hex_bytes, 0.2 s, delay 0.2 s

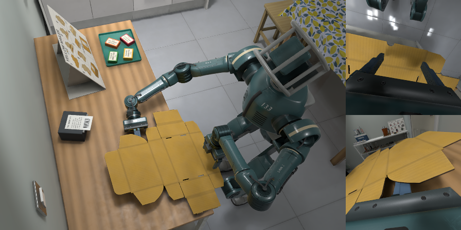R -76 1286 684, 24 25 -94, -97 -1 -25, 0. L 253 1299 636, -7 100 -3, 35 0 -94, 100. Base. Camera 2120, 5 83 55, 100 -6 0

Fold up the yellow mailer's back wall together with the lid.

800800800800800800FFE67C85880280D5307F9183800800800
